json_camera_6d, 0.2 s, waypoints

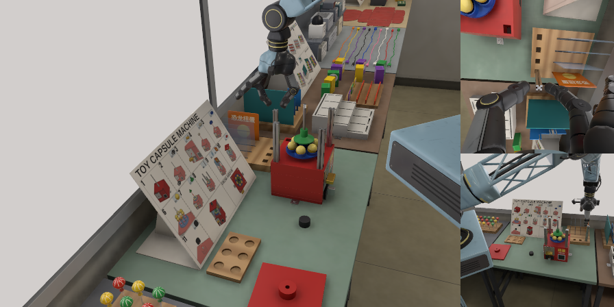R 152 -176 1394, 2 85 53, -94 -17 31, 28, tips 0 -27 176, 30 124 157, 0 25 178, -30 125 157. Camera 785, -7 -85 -52
{"arm": {"position": [0.152, -0.176, 1.394], "rotation": [-0.351, 0.500, -0.792, -0.936, -0.168, 0.309], "gripper": 0.028, "thumb": [0.000, -0.027, 0.176], "index": [0.030, 0.124, 0.157], "middle": [0.000, 0.025, 0.178], "ring": [-0.030, 0.125, 0.157]}}

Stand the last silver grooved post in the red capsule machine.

{"arm": {"position": [0.154, -0.181, 1.417], "rotation": [-0.352, 0.508, -0.786, -0.936, -0.174, 0.307], "gripper": 0.028, "thumb": [0.000, -0.026, 0.176], "index": [0.030, 0.124, 0.157], "middle": [0.000, 0.025, 0.178], "ring": [-0.030, 0.124, 0.157]}}
